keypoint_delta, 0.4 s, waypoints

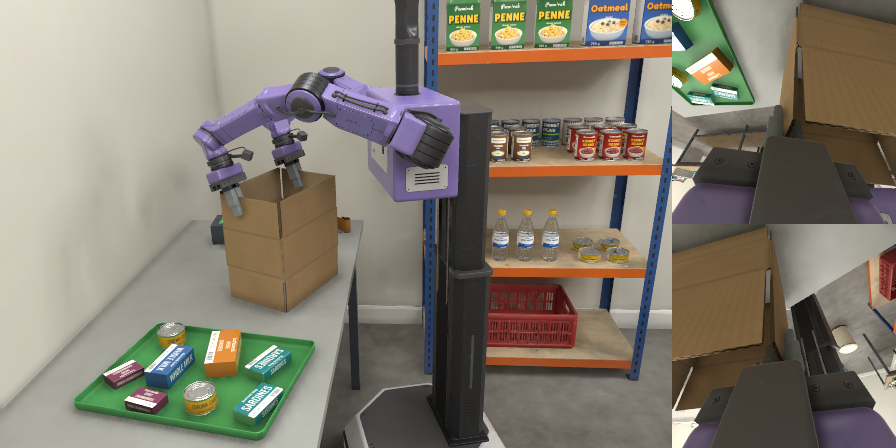R -135 497 1716, 30 94 -18, 53 0 85, 7. L -282 496 1473, 30 93 -19, 53 0 85, 7. Base. Camera 777, -2 35 94, 100 4 0

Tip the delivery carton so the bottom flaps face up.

R502506499480501474514501530 L500506500515502532479502472 B500500500
